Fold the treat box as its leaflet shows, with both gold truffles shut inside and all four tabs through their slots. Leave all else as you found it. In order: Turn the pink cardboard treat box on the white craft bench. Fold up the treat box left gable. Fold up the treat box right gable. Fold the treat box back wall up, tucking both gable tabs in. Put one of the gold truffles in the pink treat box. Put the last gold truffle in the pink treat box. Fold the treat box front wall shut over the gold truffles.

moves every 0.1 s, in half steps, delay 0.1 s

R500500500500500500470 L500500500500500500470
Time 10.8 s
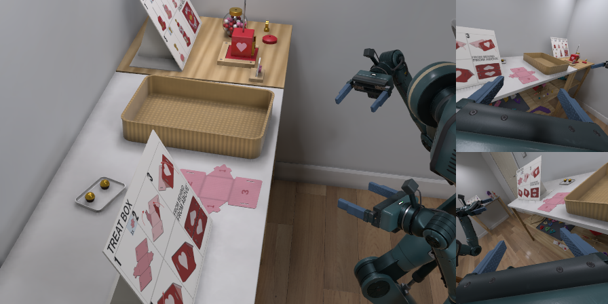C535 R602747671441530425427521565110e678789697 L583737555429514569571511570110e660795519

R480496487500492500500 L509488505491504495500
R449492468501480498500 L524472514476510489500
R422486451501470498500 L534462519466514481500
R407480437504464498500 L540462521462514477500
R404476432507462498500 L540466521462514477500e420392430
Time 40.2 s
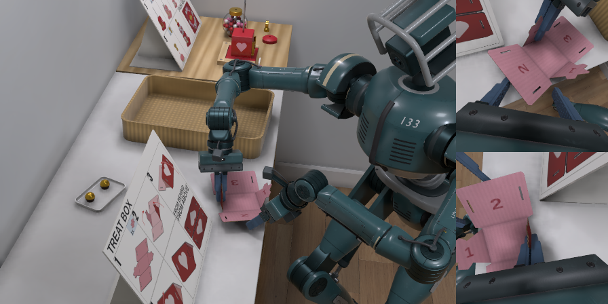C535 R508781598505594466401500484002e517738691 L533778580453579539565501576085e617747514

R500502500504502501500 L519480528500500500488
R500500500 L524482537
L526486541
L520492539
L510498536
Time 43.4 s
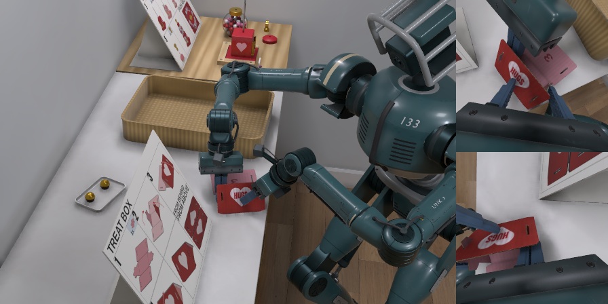C535 R507782599505596471401500484002e516738689 L527776599453579539564501577065e604746525

L501500498500502500500
hold
hold
hold
hold
L502498497
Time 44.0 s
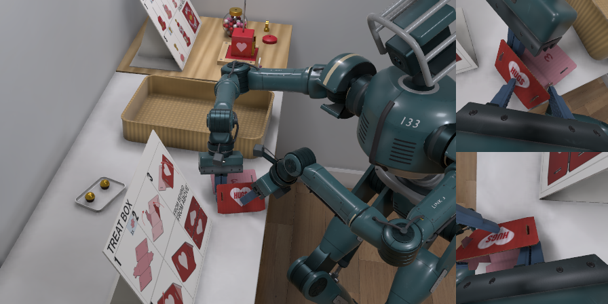C535 R507782599505596471401500484002e516738689 L527775599453579539565501576065e604746525

L504498495
L504500495
L502500497
L508490493
L514476488
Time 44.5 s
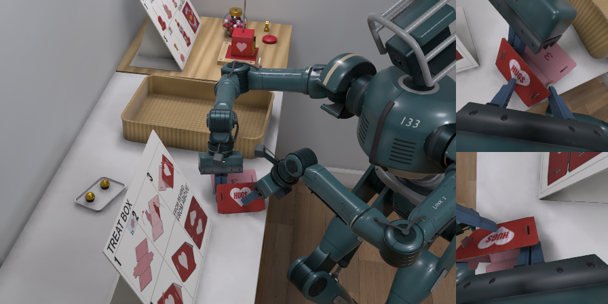C535 R507782599505596471401500484002e516738689 L528775598453579539565500576065e605746524

L520464480
R498500499 L520458475501502498460
R485498496500506500500 L494460465501510498460
R468498492500512500500 L463470460500518497460
R456500491500516500500 L438482459495520496460
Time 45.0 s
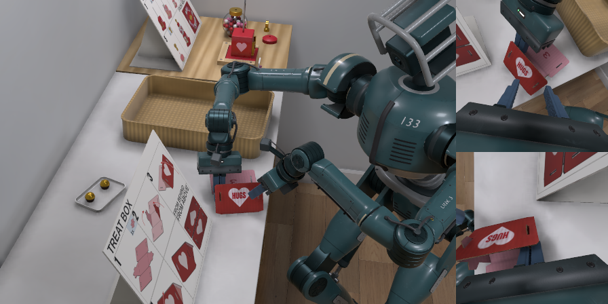C535 R505782598504596471401500487002e516738688 L530765591455579542568500573046e608741520

R455500490500516500500 L433492462495520496460
R456500491500516500500 L441496469497518498467
R463500492500514500515 L455498477498514499500
R478500495 L465498483498512499500
R491498498 L473498486498508499500
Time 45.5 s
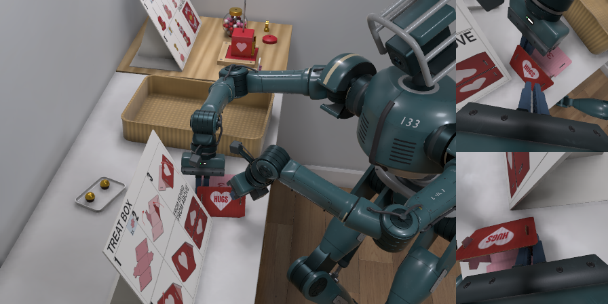C535 R494782595500596471400500501010e514738684 L515763582465582546579499561001e601737526

R499486504 L483500492500504500500
R501472508500502500521
R502456514 L500500500
R501444518
R501444518
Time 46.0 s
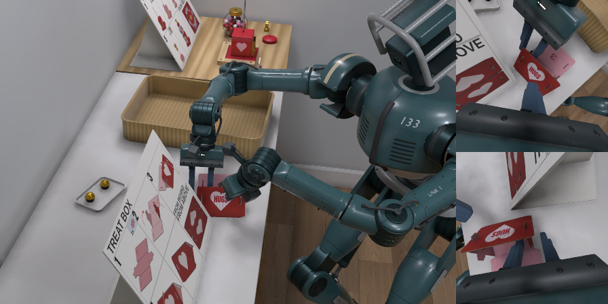C535 R494775598500596471400500502038e514736685 L512763581467582547581499558000e598736529

R500450516
R500458513
R500466510
R501482506
hold
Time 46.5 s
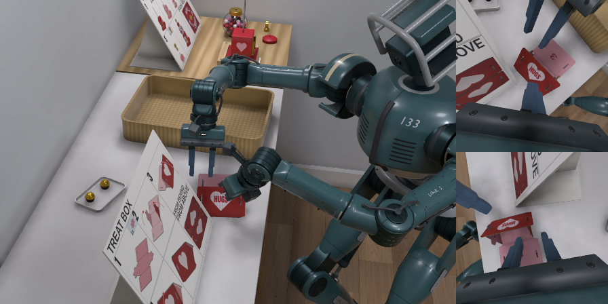C535 R494763601500596470400500502038e514731687 L512763581467582547581499559000e598736529

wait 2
R500500503 L500500503 B500500501
R501500511500502500500 L499500512500502500500 B502500504
R503500522 L500500523500504500500 B504501508
R504502534500504500500 L499500530500506500500 B506501512
R505500542500506500500 L502500537500506500500 B508501516
R506500548500508500500 L501500544500506500500 B509502518
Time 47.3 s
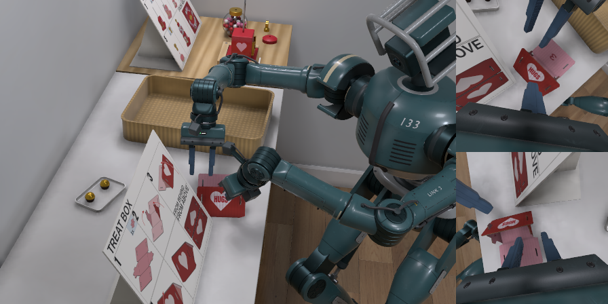C535 R494763602500596471400500501038e513731688 L512763581467582547581499558000e598736529

R505502552500508500500 L501500547500508500500 B510502520
R508500555500508500500 L503500548500508500500 B510502521
R508500555500508500500 L502500550500508500500 B510502521
R506500551500508500500 L500500548500508500500 B509502519
R507500546500508500500 L501500541500508500500 B508502517
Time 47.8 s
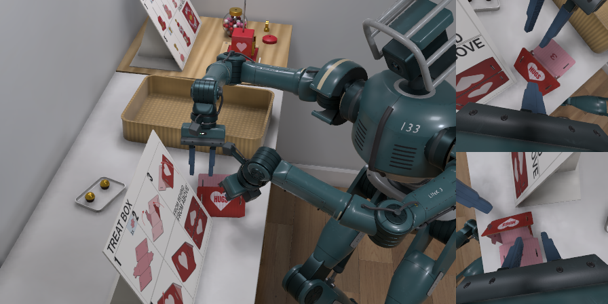C535 R494763601499595470400500501038e511729689 L512763581467582547581500559000e598735528

R505502539501506498500 L500500536500506500500 B507501515
R503500528501504498500 L500500526500504500500 B505501511
R502500520 L499500517 B504500507
B502500503
L500500503
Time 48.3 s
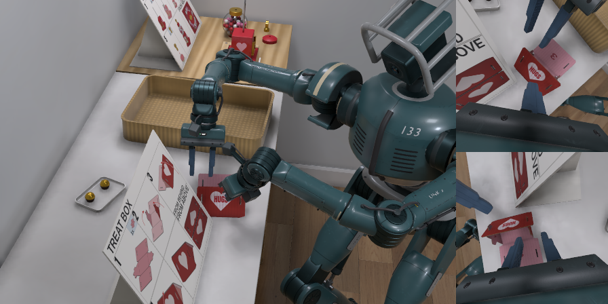C535 R494763601499596471400500501038e510728689 L512763580467582547581499559000e597735528

hold
hold
hold
R461500505496520502500
R420500511491540505500
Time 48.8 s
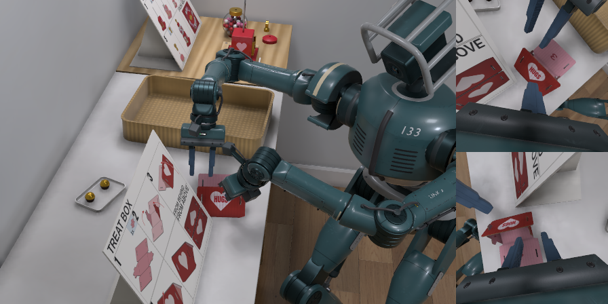C535 R493763601499596470400500502038e510727689 L512763581467582547581500559000e597735528

R399502515487548507500
R396500515487550507500
R392500517488552509500
R392500517488554509500
R392500517487554507500
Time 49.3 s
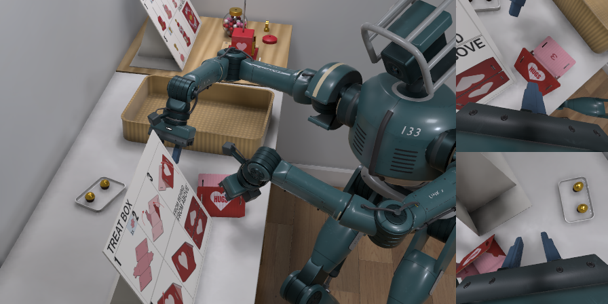C535 R466763605478591466412497547038e511728690 L512763581467582547581500559000e597735528

R394500518485552509500
R394500518487552510500
R400504518488550509500
R417514511491540505500
R439526506493528505500
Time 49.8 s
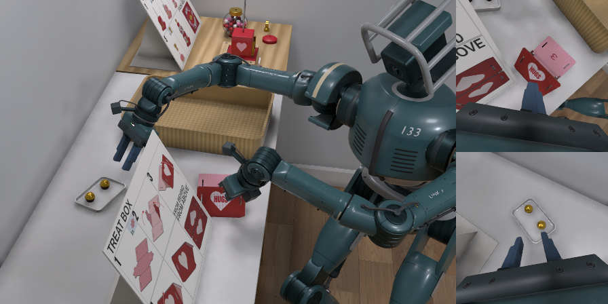C535 R438764610457586471443499582038e508730685 L512763581466582547581500559000e597735528

R466534501496514505500
R487534500
R497520498
hold
hold
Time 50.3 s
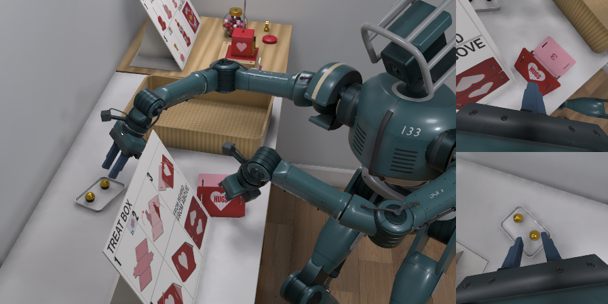C535 R432771610453584473451500587038e507732682 L512763581467582547581500559000e597735528

hold
R491524498
R482546496
R481548492
R485534493
R492516494
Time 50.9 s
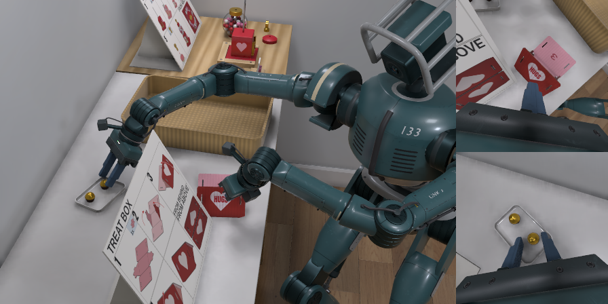C535 R429779610453584473451500587038e506735679 L511763581467582547581500559000e597735528

Re497496495
R500500500
R500500503500500500483
hold
R500500500
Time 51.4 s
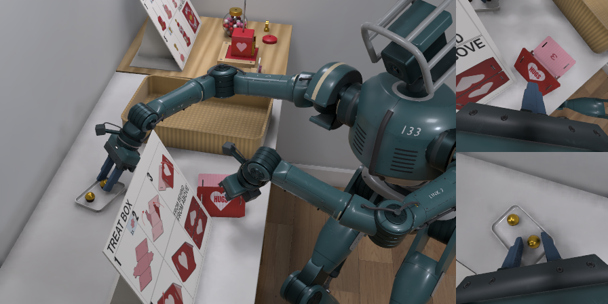C535 R428781609453584473451500587038e506735678 L512763581467582547581500559000e597735528

hold
hold
hold
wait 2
R500478500
R506456499500498500500
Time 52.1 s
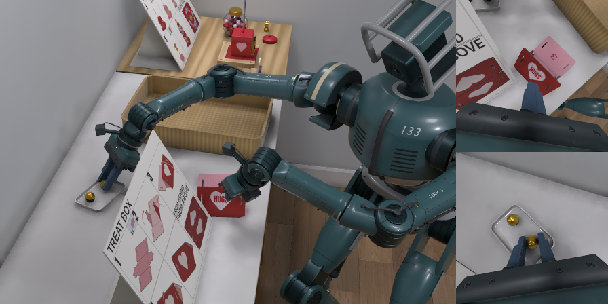C535 R428781609453584474451500587025e506735678 L512763581467582547581500559000e598735528

R535448497500486500500
R568454498500470500500
R598468496500458500500
R617482493501450498500
R626490492501444498500
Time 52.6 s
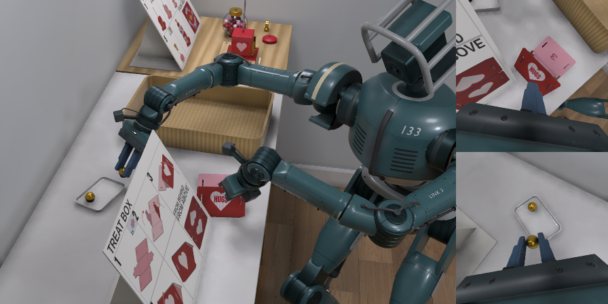C535 R444769608460584463432500573025e509730687 L512763581467582547581500559000e597735528

R627492493501444498500
R627490493501444498500
R629490495500444497500
R631490496500444497500
R631490496500444500500
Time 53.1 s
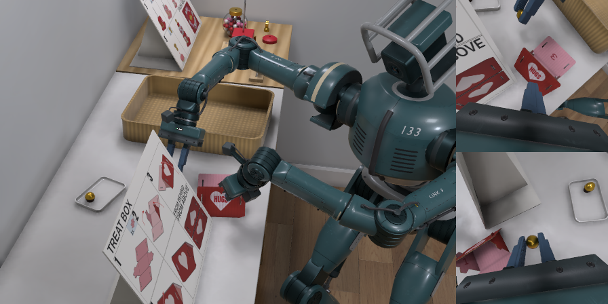C535 R478766607483584449405500531025e519723701 L512763581467582547581499559000e598735528

R626490495500444500500e523492523
R619494494501448498500
R591504485500460497500
R560516476500474497500
R531522471501488498500
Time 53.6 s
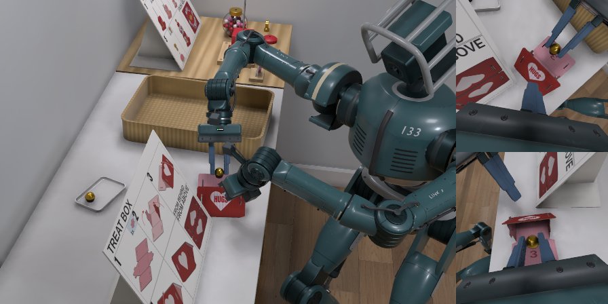C535 R507765604506584446401500488025e524721706 L512763581467582547581500559000e597735528

R511522473500496500500
R502514484
R499504494
hold
hold
R507524485500498500500
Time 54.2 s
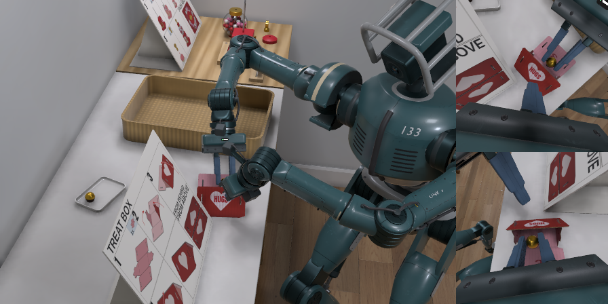C535 R510768599508584447401500484025e520723703 L512763581467582547581500559000e597735528

R512546471500496500500
R510548467500496500500
R507540472
R505530481
R503524490
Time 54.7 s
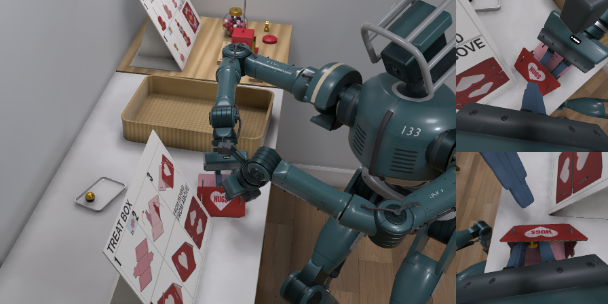C535 R512779593510584447402500482025e516727697 L512763581467582547581500559000e597735528

R501514496
R500504500500500500510
R500500500500500500505
hold
hold
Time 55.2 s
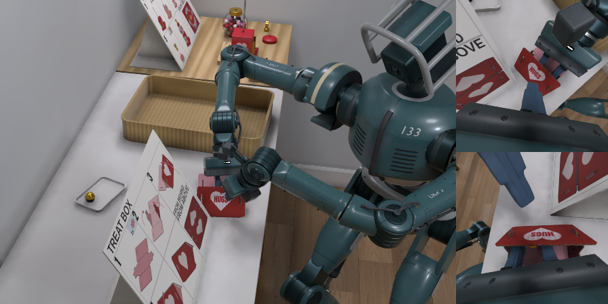C535 R512781592510584447402500482030e515728696 L512763581467582547581500559000e597735528

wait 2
R498484509
R497468520
R494448533
R485436542500502500506
R450442534500516500500
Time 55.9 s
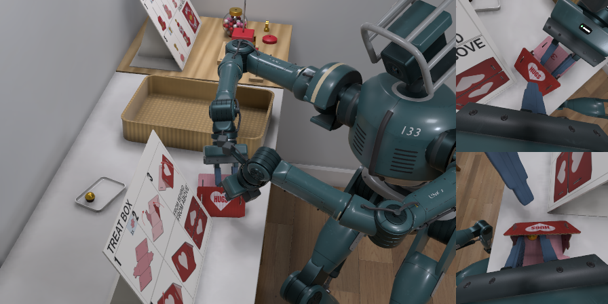C535 R511773597509584447402500482030e518725700 L512763581467582547581500559000e597735528

R413458520500530500500
R387478505500540500500
R376490496500546500500
R371496493500548500500
R369498491500548500500
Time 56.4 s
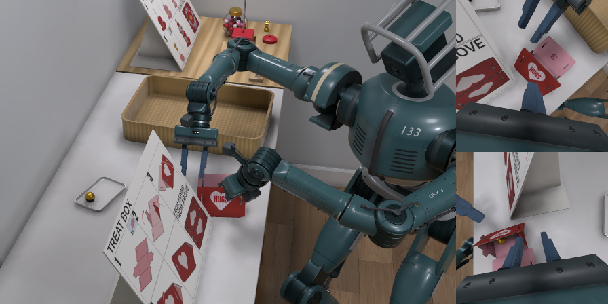C535 R485764600492584446401500514036e518724700 L512763581467582547581500559000e597735528

R371498493499550502500
R370498494499550502500e466516450
R370498494499548502500
R370496494499548502500
R374500495502548501500
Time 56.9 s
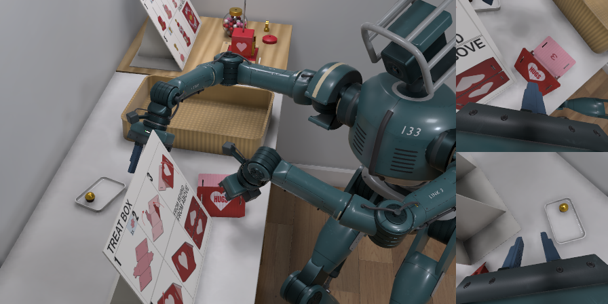C535 R450764599470584455417501556036e509729687 L512763581466582547581500559000e597735528

R383502497500546503500
R408514497500536503500
R435526495500524503500
R465532493
R485532493
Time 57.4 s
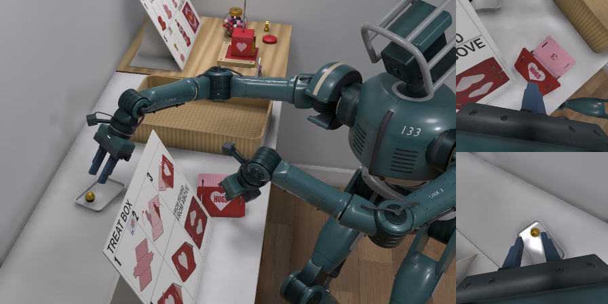C535 R426768598457584466439500579036e502733669 L512763581467582547581500559000e597735528

R495522496
hold
R500502500500502500500
hold
hold
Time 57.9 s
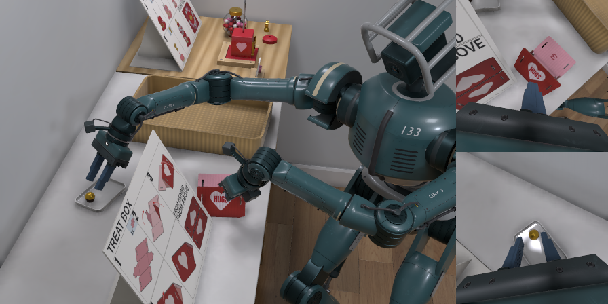C535 R425772597457584467439500580036e502734667 L512763581467582547581500559000e597735528

R492524494500508500500
R486546489500516500500
R484550488500512500500
R486536489500506500500
R491518495
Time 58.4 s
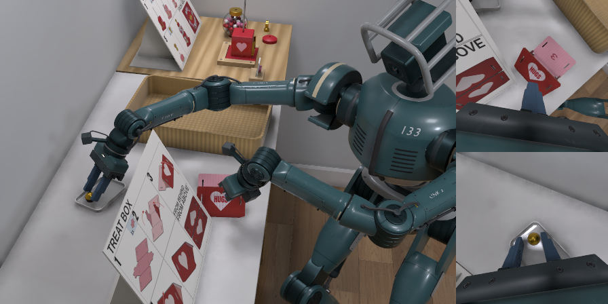C535 R422780595454584471446500584036e502737663 L512763581467582547581500559000e597735528

hold
hold
R500500500499500502485
hold
R500500500500500500500
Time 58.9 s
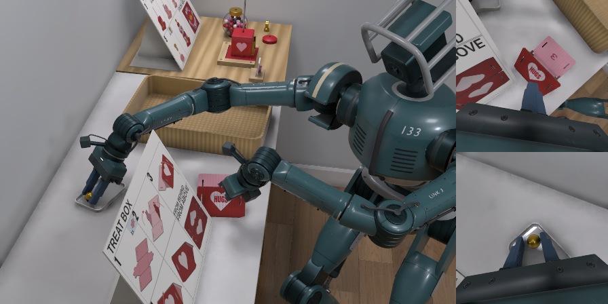C535 R421781595454584471446500584029e502737662 L512763581467582547581500559000e597735528

hold
hold
R500500500500500500495
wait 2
R500480500
R504460501500498500500
R528450507500492500500
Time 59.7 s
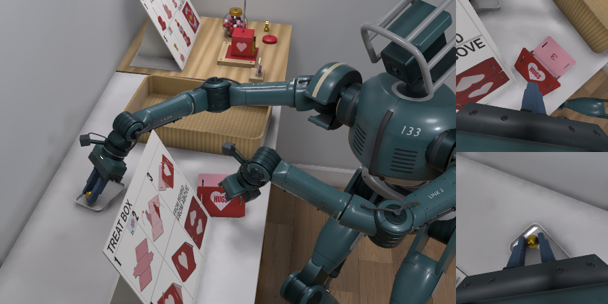C535 R421779595454584470446500584025e501737662 L511763581467582547581500559000e597735528

R555452511500484500500
R583466514500476500500
R603484518501470498500
R615492519501466498500
R619492520500466497500
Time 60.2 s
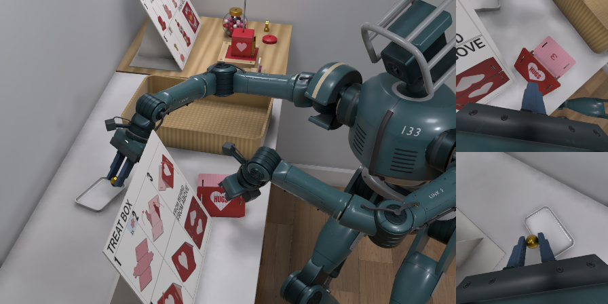C535 R441769598460584462431499572025e505733677 L512763581467582547581499559000e597735528

R619494520500466497500
R616494520501466498500
R616492520501466498500
R619492520500466497500
R616492520500466497500
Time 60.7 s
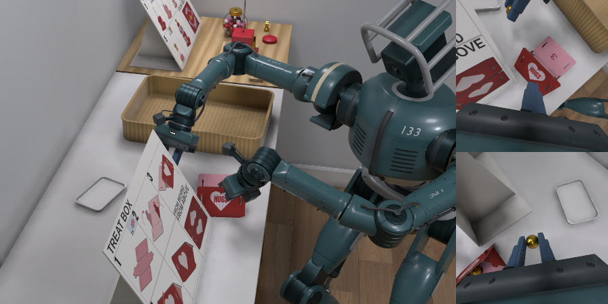C535 R472767604473584452412499548025e516726697 L512763581467582547581499559000e597735528

R616492520501466498500e547472550
R612492519501468498500e547480544
R602496516498470499500
R576508501500476497500
R548516484501484498500
